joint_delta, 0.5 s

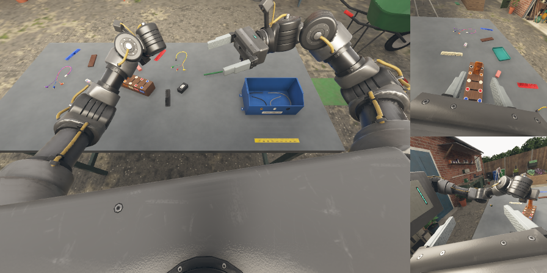R joints 64 47 -50 107 -43 42 -112, 481 -106 1171, -20 97 -10, 98 20 2, 110. L joints 61 9 -44 76 -31 -115 -77, 715 231 1042, 48 67 -57, 80 -59 -2, 55. Torso joints 748. Base. Camera 112 -10 1422, 44 -7 -90, -15 -99 0

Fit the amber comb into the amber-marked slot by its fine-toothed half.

R500500500500500499500500 L510515449518607500430500 B500500500
